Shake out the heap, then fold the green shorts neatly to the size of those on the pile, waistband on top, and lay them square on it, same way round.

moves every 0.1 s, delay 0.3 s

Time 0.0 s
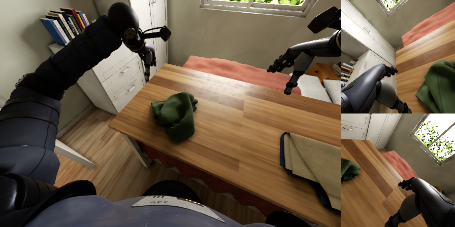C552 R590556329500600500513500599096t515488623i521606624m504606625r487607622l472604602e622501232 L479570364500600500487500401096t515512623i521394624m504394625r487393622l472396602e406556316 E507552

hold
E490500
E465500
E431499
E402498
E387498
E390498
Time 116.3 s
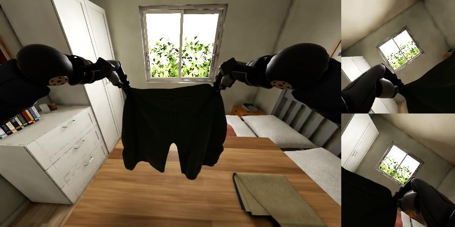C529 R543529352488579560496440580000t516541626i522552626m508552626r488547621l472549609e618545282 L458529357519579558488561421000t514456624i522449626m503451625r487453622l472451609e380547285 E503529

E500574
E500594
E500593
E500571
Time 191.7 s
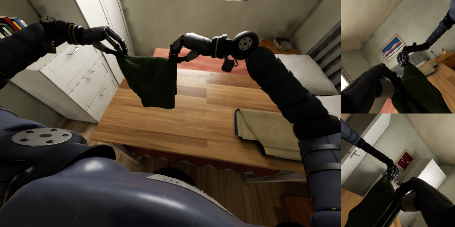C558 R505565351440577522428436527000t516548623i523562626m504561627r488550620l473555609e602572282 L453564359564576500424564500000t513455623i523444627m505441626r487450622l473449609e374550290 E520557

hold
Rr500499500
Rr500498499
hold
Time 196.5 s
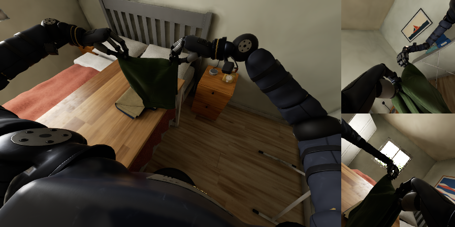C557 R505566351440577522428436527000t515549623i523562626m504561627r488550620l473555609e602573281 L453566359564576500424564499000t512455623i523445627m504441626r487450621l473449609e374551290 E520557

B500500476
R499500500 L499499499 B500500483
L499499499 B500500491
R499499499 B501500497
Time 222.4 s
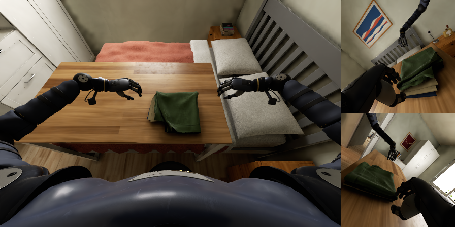C560 R570620346458590512413457524025t515526624i521567626m504567625r488567621l473569609e631575262 L455620344539592511412540475041t515481625i521425626m504425626r487425622l472422610e374579269 E500560

L533502476497498507500i500497500l500497499
L534502475497497508500l500498499
L535502475497497508500
L535502475497498507500
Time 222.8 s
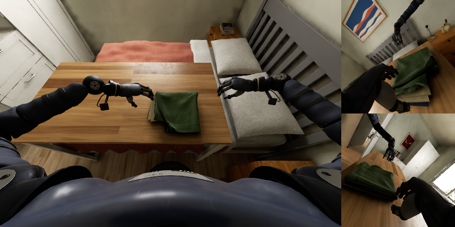C560 R570620346458590512413457524025t515526624i521567626m504567625r488567621l473569609e631575263 L467621335527596508409528471084t515503624i521404625m504404625r487404622l472404607e374575272 E500560

L534502476497498507500
L532503477497497508500
L530503479498497508500
L527503481498497507500
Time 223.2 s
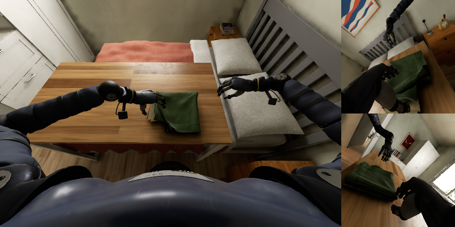C560 R570620346458590512413457524025t515526624i521567626m504567625r488567621l473569609e631575262 L482622324516599504407516467085t515504624i521403625m504403625r487402621l472404607e379578280 E500560

L524503483497497507500
L519504486497498508500
L514505490498498507500
L510508493498499504500
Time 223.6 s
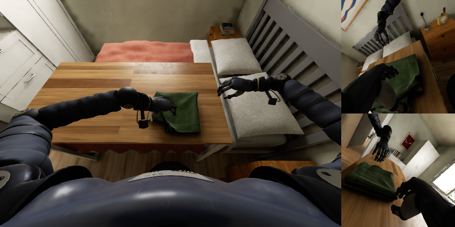C560 R570620346458590512413457524025t515526624i521567626m504567625r488567621l473569609e631575262 L494624315504600501408504462085t515504624i521403625m504403625r487402621l473404607e390584289 E500560

L507511494
L505514495500500500500
L504517496
L504519496
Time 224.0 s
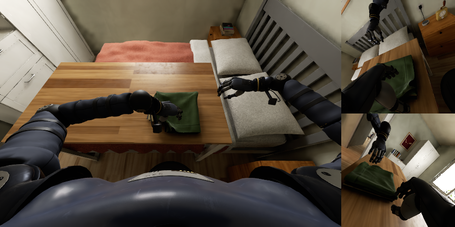C560 R570620346458590512413457524025t515526624i521567626m504567625r488567621l473569609e631575262 L500627310495600498409495460085t515504624i521403625m504403625r487402621l473404607e400588296 E500560

L503519497
L502515497e501504497
L501512496
L498507496
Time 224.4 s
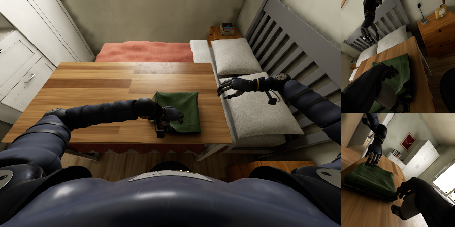C560 R570620346458590512413457524025t515526624i521567626m504567625r488567621l473569609e631575262 L502634309495600498409495460085t515504624i521403625m504403625r487402621l473404607e402592294 E500560

L495505495
L492504495
L489503495
L486502495
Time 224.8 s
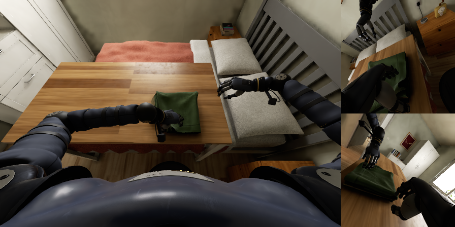C560 R570620346458590512413457525025t515526624i521567626m504567625r488567621l473569609e631575262 L502639307495600498409495460085t515504624i521403625m504403625r487402621l473404607e402594293 E500560

L485502495
L486502495
L487502494
L488502494
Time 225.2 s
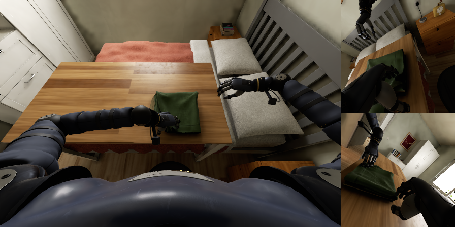C560 R570620346458590512413457524025t515526624i521567626m504567625r488567621l473569609e631575262 L497640305496600498409495460085t515504624i521403625m504403625r487402621l473404607e397594289 E500560

L489502494
L490502495
L491502495
L491502494
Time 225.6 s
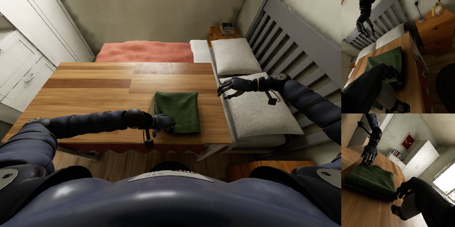C560 R570620346458590512413457524025t515526624i521567626m504567625r488567621l473569609e631575262 L491641302496600498409495460085t515504624i521403625m504403625r487402621l473404607e392592285 E500560

L490502495
L489502497
L488500498
L486494499501501498500
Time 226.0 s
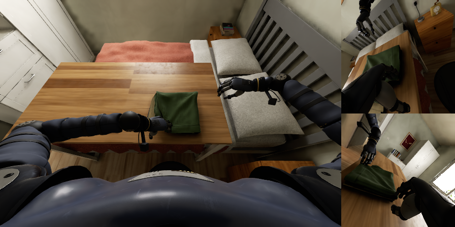C560 R570620346458590512413457524025t515526624i521567626m504567625r488567621l473569609e631575262 L487642300496600498409495460086t515504624i521403625m504403625r487402621l473404607e388591281 E500560

L484488501502502495500
L482481502502502494500
L481476502502502494500
L483476503503502494500
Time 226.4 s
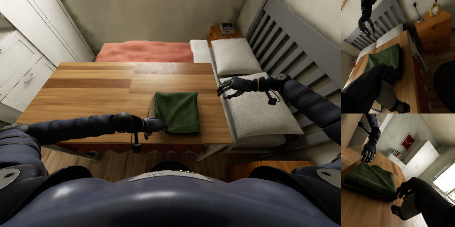C560 R570620346458590512413457524025t515526624i521567626m504567625r488567621l473569609e631575262 L481641299498600499408498461086t515504624i521403625m504403625r487402621l473404607e382587277 E500560

L486479503503502494500
L492488502
hold
hold
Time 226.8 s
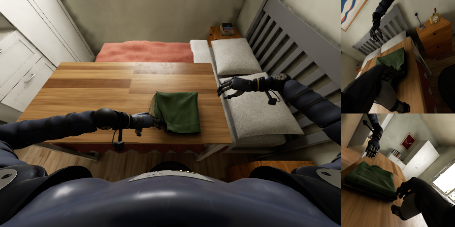C560 R570620346458590512413457524025t515526624i521567626m504567625r488567621l473569609e631575262 L474631301507600503407508464086t515504624i521403625m504403625r487402621l473404607e373576269 E500560

hold
hold
hold
L500501499
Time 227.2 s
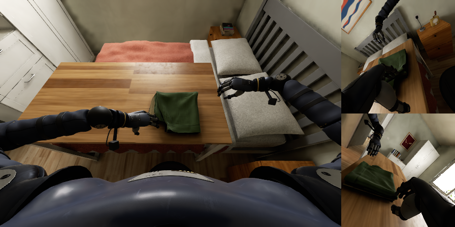C560 R570620346458590512413457524025t515526624i521567626m504567625r488567621l473569609e631575262 L473629301509600504407510464086t515504624i521403625m504403625r487402621l473404607e371573267 E500560

hold
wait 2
L493498507500501498500t500494500i500505500m500506500r500506500l500503501
L486496516501502495500
L482495522502502494500t500495500i500505500r500505500
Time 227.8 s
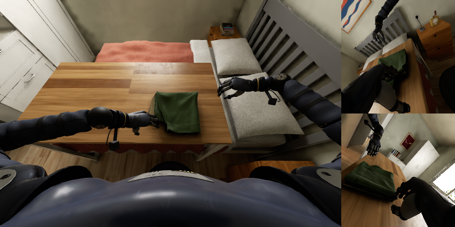C560 R570620346458590512413457524025t515526624i521567626m504567625r488567621l473569609e631575262 L473629301509600504407510464086t515504624i521403625m504403625r487402621l473404607e371573267 E500560

L481495524502502495500t500492500i500504500m500502500
L479494526502502495500t500499500i500501500
L477494528502502495500
L477493529502502495500
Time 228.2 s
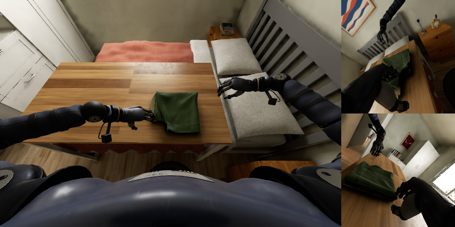C560 R570620346458590512413457524025t515526624i521567626m504567625r488567621l473569609e631575263 L467627308516599505407517467074t515498624i521408625m504409625r487408621l473410609e368568264 E500560

L477493530502502494500
L477493529501502494500
L478493527501502495500
L480494525502502495500
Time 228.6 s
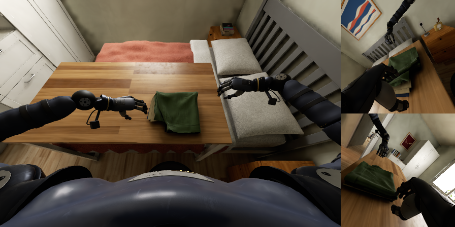C560 R570620346458590512413457524025t515526624i521567626m504567625r488567621l473569609e631575262 L458624321523597508408525470072t515496624i521409625m504409625r487408621l473411609e367564261 E500560

L482495524502502495500
L484495520502501495500
L487496516502501495500e502502505
L492498509501501497500
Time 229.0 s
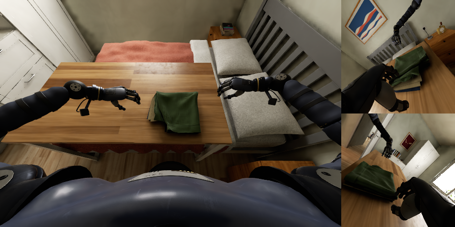C560 R570620346458590512413457524025t515526624i521567626m504567625r488567621l473569609e631575262 L448621333532594509409533474072t515497624i521409625m504409625r487408621l473411609e367566262 E500560

hold
L500500500
hold
R499500501t500496500i500504500m500504500r500504500l500504500 L502501501
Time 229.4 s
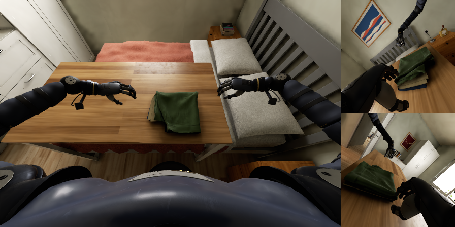C560 R570620346458590512413457524025t515526624i521567626m504567625r488567621l473569609e631575262 L444620339538592510411539476072t515497624i521409625m504409625r487408621l473411609e368567263 E500560

R493502505499500497500t500488500i500512500m500513500r500512500l500512500 L510503507499500503500
R485505509498500493500t500480500i500520500m500517500r500520500l500520499 L520505514498500506500
R478507513498500492500t500481500i500519500m500518500r500518500l500518499 L529506520498500507500
R475508515498500492500m500512500r500512500 L534507523499500507500
R474508515498500491500t500494500 L535508524499500507500
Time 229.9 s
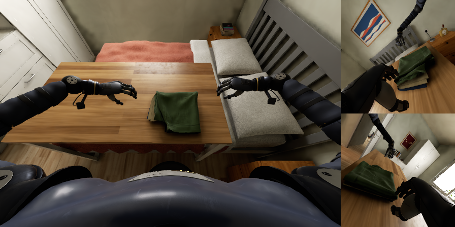C560 R569620347460591511413458525034t515522624i521572626m504572626r487572621l472574610e631575264 L446620340536593510410537475072t515497624i521409625m504409625r487408621l473411609e369568266 E500560

R475508515498500491500l500501500e486501526 L535509523498500507500e526502538
R476508514498500492500 L532509521498500507500
R478509513498501492500 L529509520499500507500
R483510510498501492500 L522509515499500507500
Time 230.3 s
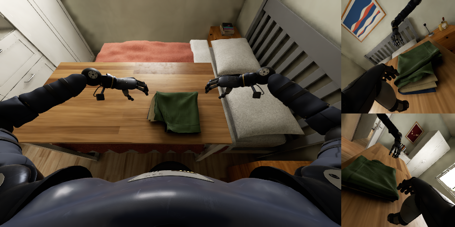C560 R559624352472596508408471526071t515504624i521590626m504590626r487591622l472592608e626578273 L459624349526596507407527475072t515497624i521409625m504409625r487408621l473411609e377572280 E500560

R488510507498500492500 L514509510499500507500
R493510504 L507510506
R497511502 L503512503500500501500
R499513501500500500500 L501513501
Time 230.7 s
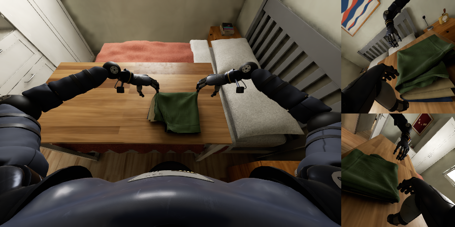C560 R550628358484599505405484527073t515503624i521590626m504590626r487591622l472592608e619578283 L471628358515599504405516474072t515497624i521409625m504409625r487408621l473411609e388572294 E500560

R499513501 L501513501
R499514502 L500514502
R499515501 L500514501
R499514501 L500514500
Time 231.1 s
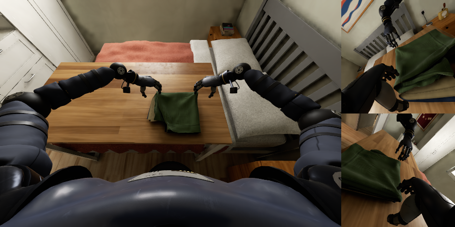C560 R549634360488599503405488527073t515503624i521590626m504590626r487591622l472592608e616580286 L473634360511599503404512474072t515497624i521409625m504409625r487408621l473411609e392574297 E500560

R499512501 L500512501
R499510500 L501511501
R500509500 L501509501
L500505500
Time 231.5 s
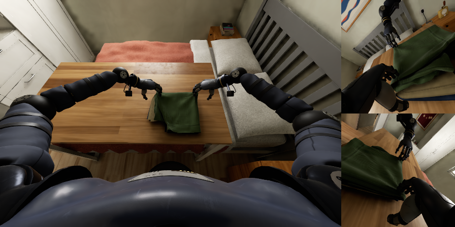C560 R548640360488599503404488527073t515503624i521590626m504590626r487591622l472592608e614583286 L473640360511599503404512474072t515497624i521409625m504409625r487408621l473411609e394577297 E500560

R500501500
hold
Lm500499501
hold
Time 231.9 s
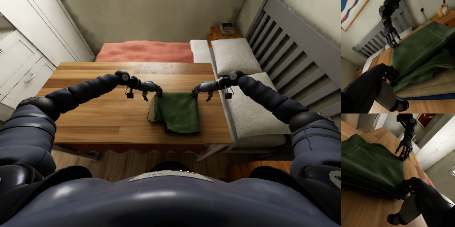C560 R548644360488599503404488527073t515503624i521590626m504590626r487591622l472592608e613585286 L474644361512599503404512474072t515497624i521409625m504410625r487408621l473411609e395579297 E500560

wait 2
R500492500t500495500i500506500m500506500r500506500l500505498 L499492500t500505500i500496500m501495500r500496500l499493498e498493502
R501484499t500487499i500512500m500514500r500513500l500508496 L499484499t500513500i500491501m501485500r500488500l499488495e495488502
R501479499t500486498i500511499m500515499r500511500l500508496 L499479499t500515499i500486499m500483499r500485500
R501478498i500508498m500510499r500508500l500507496e506488501 L498478498m500490499
R502477498r500505500 L498477499r500496500l499495497
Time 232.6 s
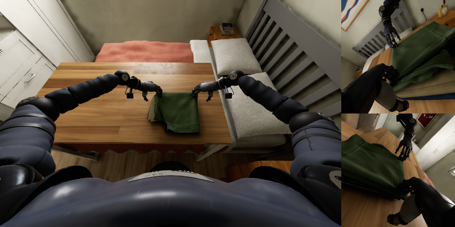C560 R548642360488599503405488527075t515502624i521592626m504592626r487592622l472593608e613584286 L474642360512599503404512474075t515498624i521408625m504408626r487408621l473410609e395578297 E500560

R503478498t500499500l499506497 L497479497m500501500
R505480496500500502500 L495480495500500498500l500497498
R508482493501500504500 L491481493501500496500
R513483489501500505500 L486482489501500495500
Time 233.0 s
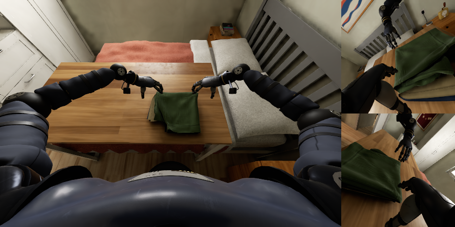C560 R549633360488599503405488527096t515488623i521601626m504606625r487606622l473599605e616580286 L473633360512599503404512474096t515512623i521395624m504393625r487393621l472399604e392573297 E500560

R517482486501500505500 L482483485501500495500
R520482484502500505500 L478483482501500495500
R522484482501500505500 L475483480501500495500
R523485482501500505500 L474484479501500495500
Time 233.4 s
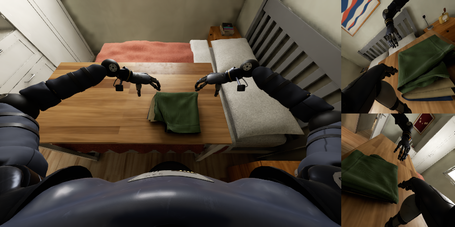C560 R552625357484599504405483527096t515488623i521601626m504607625r487607622l472604602e621577282 L469625357516599505405517474096t515512623i521394624m504394625r487393622l473399604e386571292 E500560

R523485482501500505500 L474486479501500495500
R522486482501500504500 L475487480501500495500
R521487484501500504500 L476487482501500495500
R518489486501499505500 L480489485501500496500
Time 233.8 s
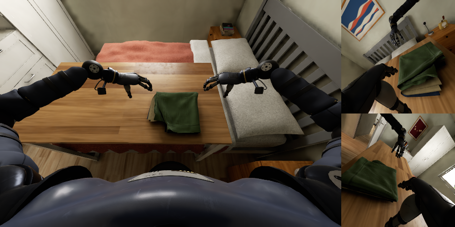C560 R561617350476597507407475527096t515488623i521601626m504607625r487607622l472604602e628573271 L459617348524597507406525475096t515512623i521394624m504394625r487393622l473399604e376568280 E500560

R514492489501499505500 L484491488501500496500
R508495494 L491495493
hold
hold
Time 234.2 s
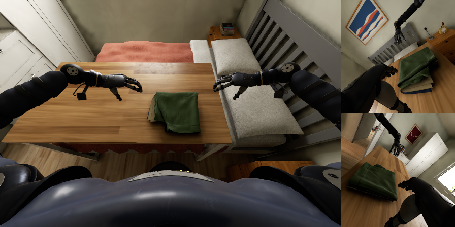C560 R570611342470595509409468526096t515488623i521601626m504607625r487607622l472604602e634568261 L449611341531595509409532475096t515512623i521394624m504394625r487393622l473399604e369565268 E500560

R500501501
hold
hold
hold
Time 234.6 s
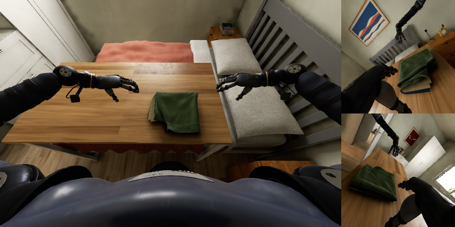C560 R572610341467594509409466525096t515488623i521601626m504607625r487607622l472604602e635567259 L447610339533594509409534475096t515512623i521394624m504394625r487393622l473399604e368564265 E500560

hold
hold
hold
hold
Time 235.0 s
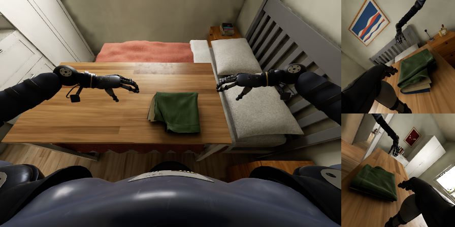C560 R572610341467594509409466525096t515488623i521601626m504607625r487607622l472604602e635567259 L447610339533594509409534475096t515512623i521394624m504394625r487393622l473399604e368564265 E500560

hold
hold
hold
hold
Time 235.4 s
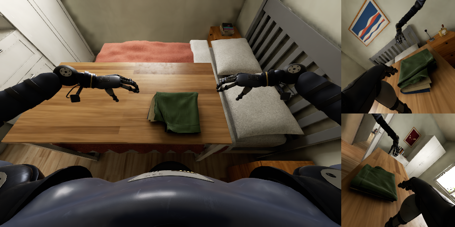C560 R572610341467594509409466525096t515488623i521601626m504607625r487607622l472604602e635567259 L447610339533594509409534475096t515512623i521394624m504394625r487393622l473399604e368564265 E500560

hold
hold
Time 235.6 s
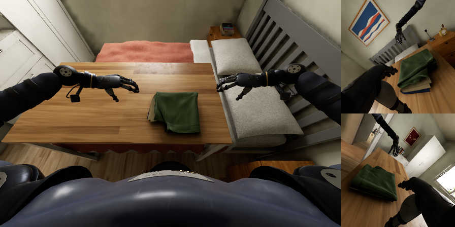C560 R572610341467594509409466525096t515488623i521601626m504607625r487607622l472604602e635567259 L447610339533594509409534475096t515512623i521394624m504394625r487393622l473399604e368564265 E500560

hold
hold
hold
hold
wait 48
done
